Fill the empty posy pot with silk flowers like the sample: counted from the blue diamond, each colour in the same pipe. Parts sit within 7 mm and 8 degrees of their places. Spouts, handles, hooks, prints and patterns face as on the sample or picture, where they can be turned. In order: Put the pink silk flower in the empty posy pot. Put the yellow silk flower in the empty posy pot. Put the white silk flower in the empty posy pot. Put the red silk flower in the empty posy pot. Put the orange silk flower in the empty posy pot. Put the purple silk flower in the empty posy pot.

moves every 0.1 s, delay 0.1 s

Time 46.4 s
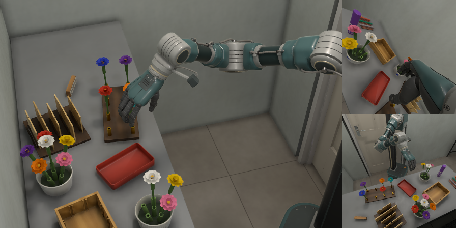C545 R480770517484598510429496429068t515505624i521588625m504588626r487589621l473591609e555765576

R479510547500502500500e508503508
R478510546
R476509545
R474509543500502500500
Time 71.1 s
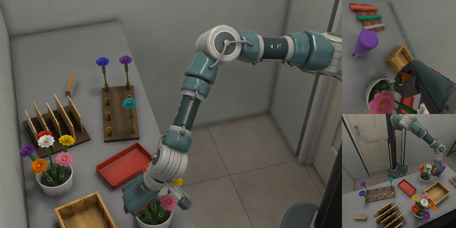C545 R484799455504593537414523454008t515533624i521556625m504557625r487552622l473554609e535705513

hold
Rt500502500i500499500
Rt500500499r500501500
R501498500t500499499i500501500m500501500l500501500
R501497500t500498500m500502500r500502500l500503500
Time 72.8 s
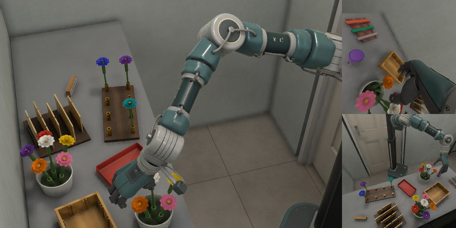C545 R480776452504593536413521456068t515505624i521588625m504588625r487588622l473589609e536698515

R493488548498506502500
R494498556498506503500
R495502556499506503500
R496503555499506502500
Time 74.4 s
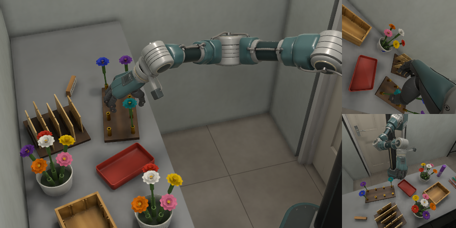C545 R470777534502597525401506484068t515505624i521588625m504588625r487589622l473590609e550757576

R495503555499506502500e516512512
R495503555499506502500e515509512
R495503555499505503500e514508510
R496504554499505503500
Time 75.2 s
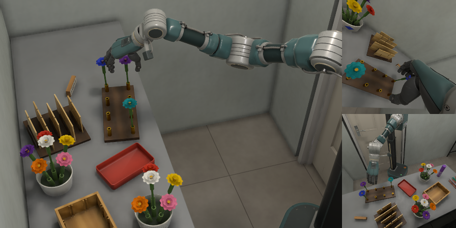C545 R464780582500598520400500501068t515505624i521588625m504588625r487589622l473590609e562767584

R496504550499505503500
R497507545499505502500
R497511534500504502500e500495504
R498514520500503502500
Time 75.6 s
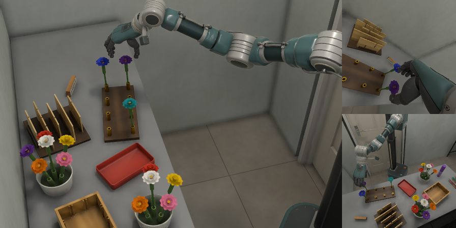C545 R462783604498598517401497509068t515505624i521588625m504588625r487589622l473590609e563766585

R500511509
hold
hold
hold
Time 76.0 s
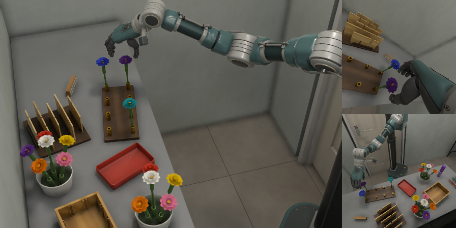C545 R462787608497598517401495511068t515505624i521588625m504588625r487589622l473590609e564766586

hold
R501500498
R501500497
hold
hold
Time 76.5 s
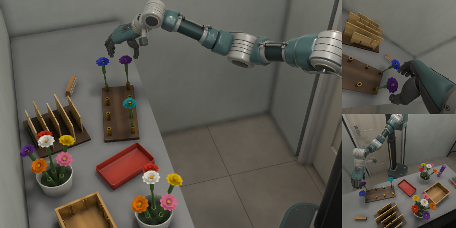C545 R462787607497598517401495511068t515505624i521588625m504588625r487589622l473590609e564766586

R501502499t500502500i500499500
R503512500t500508500i500494500m500494500r500494500l500492500
R505523501501500499500t500513500i500488500m500488500r500489500l500487500
R504527500t500513500i500488500m500488500r500488500l500487500
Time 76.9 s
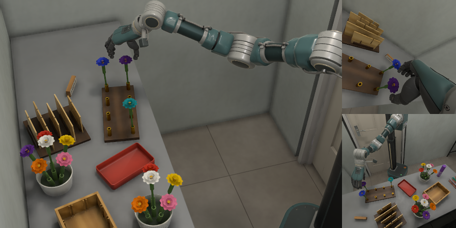C545 R462789607497598518401495511064t515507624i521587625m504587625r487588622l473588609e565767586

R502524499t500511500i500488500m500488500r500488500l500488500
R501518499t500509500i500488500m500488500r500487500l500487500
R501511499t500509500i500488500m500489500r500487500l500488500
R501506499t500509500i500488500m500488500r500487500l500489500
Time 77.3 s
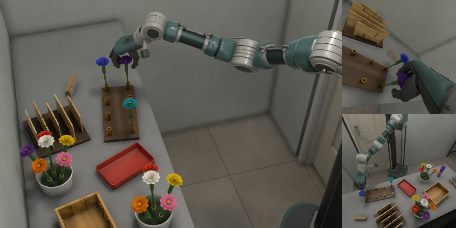C545 R463800607498598518401496511035t515522624i521571625m504572625r487572622l473571609e567771585

R501503499t500509500i500494500m500490500r500494500l500495500
R501501499t500509500i500494500m500495500r500494499l500496500
Rt500503500i500496500m500496500
Rt500503500
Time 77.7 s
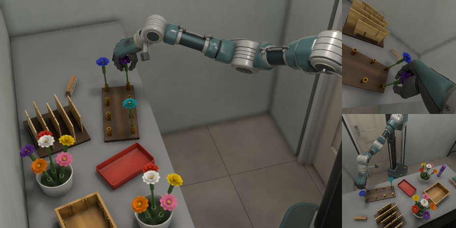C545 R463802607498598518401496511013t515532624i521561626m504559625r487561622l472561609e568772585

Rt500502499i500498499
Rt501508498i500496498m500498499
Rt501511497i500494498m500497499r500494500l500494500
Rt501509498i500496499
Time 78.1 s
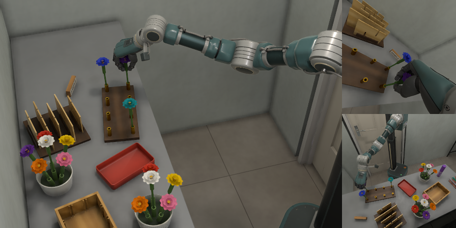C545 R463802607498598518401496511007t515535624i521557625m504558625r487558621l472560609e568772585

R501495499t500505499i500498500
R501489499t500504499i500499500
R501483499t500503499
R501478499t500502499i499500500m500499499
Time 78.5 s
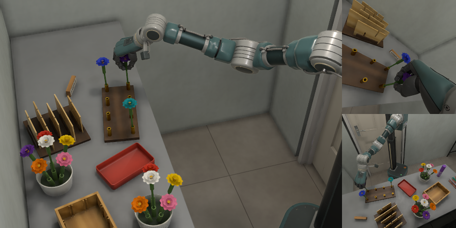C545 R463800607498598518401496511005t515536624i521555625m504557625r487552621l472554609e567771585

R501474499t500501499i500501500
R501472499
R501475499t500501500
R501480498
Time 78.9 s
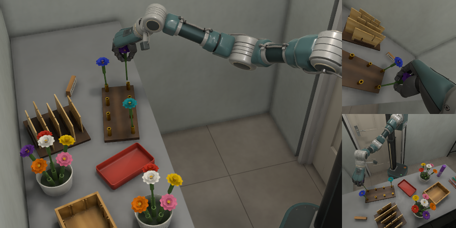C545 R463790608498598518401496511006t515536624i521556625m504557625r487552621l472554609e566768586

R501489498
R501496499
Ri500499500m500498500r500499500
hold
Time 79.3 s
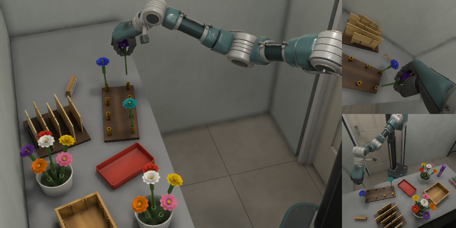C545 R463784607498598518401496511006t515535624i521556625m504557625r487552621l472554609e564766586

R501497499
R501488498l500499500
R502476496
R504465489499496500500
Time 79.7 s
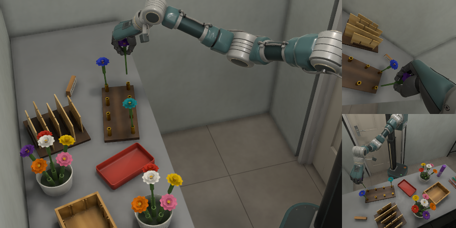C545 R463783607498598518401496511006t515535624i521556625m503557625r487551621l472554609e564765587

R506460482498492499500e492484503
R509461472498489498500t499501500
R511466463498486498500
R512474456498485498500t500501500
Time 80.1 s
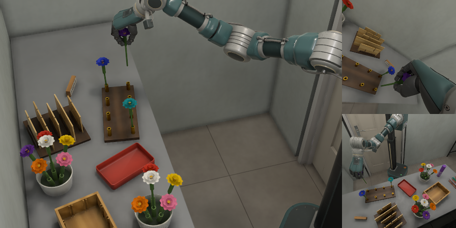C545 R465767600498599516400497501006t515535624i521556625m503557625r487551621l472553609e561760588

R512482452497485498500
R511488450497485497500
R510493449497486497500
R508497447497486498500
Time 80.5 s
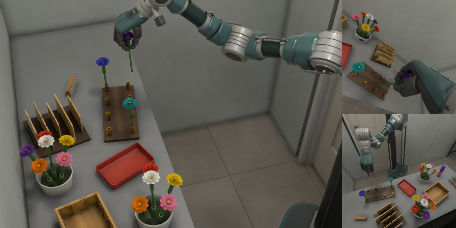C545 R470758580498599512402500479006t515535625i521556625m503557625r487551621l472553609e559759586

R507499447497485498500e494497495
R506500447497485498500
R505500448497485497500
R503500447496486498500
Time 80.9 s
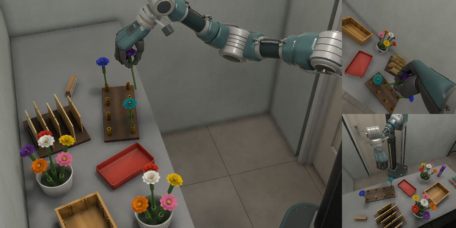C545 R473758557499600508409502458006t515535625i521556625m503557625r487551621l472553609e556758583

R501501447496486498500
R500501447497485498500
R499500448497485498500
R497500448497486498500e485478490
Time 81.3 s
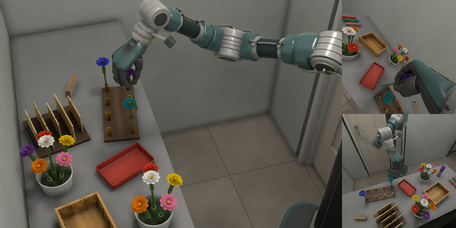C545 R473758534501600504421503439006t515535625i521556625m503557625r487551621l472553609e551754579

R496501448496486498500e484473490
R495502448496485498500
R494503448497485498500
R493505448497486498500
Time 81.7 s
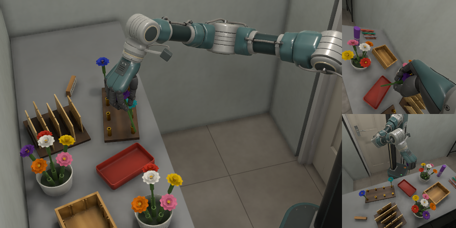C545 R471759511505600500437503423006t515535625i521556625m503557625r487551621l472553609e544743574

R494509449496486499500
R494514453496486499500
R495519457496487499500
R498526464496489499500
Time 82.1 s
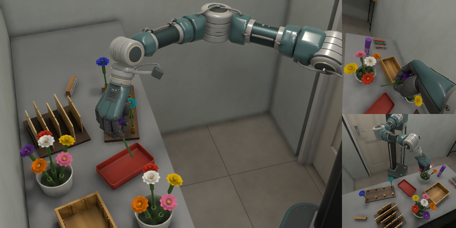C545 R469764489509600498456502410006t515535625i521556625m503557625r487551621l472553609e537721564

R502531473497491500500
R504528484498495500500
R506520493
R505510499
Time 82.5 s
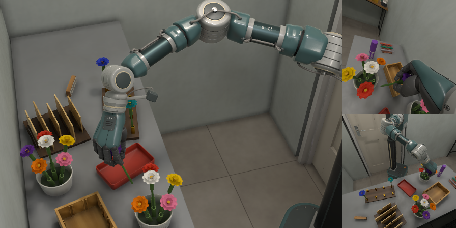C545 R468775477511599496468500405006t515535625i521556625m503557625r487551621l472553609e533713551

R504503501
hold
hold
hold
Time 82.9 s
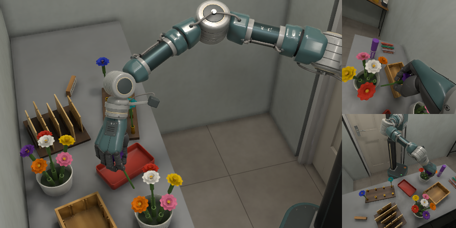C545 R469779476511599496468499405006t515535625i521556625m503557625r487551621l472553609e533714551

hold
R502498502
R503498503
hold
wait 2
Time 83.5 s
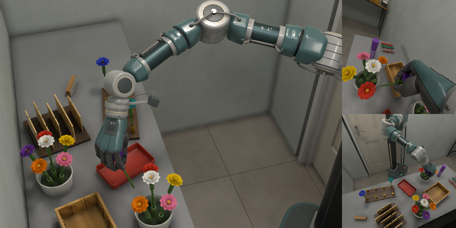C545 R469778477511599495468499405006t515535625i521556625m503557625r487551621l472553609e533714552

R508502496500500501500
R514506491
R518509489500500502500
R518509488
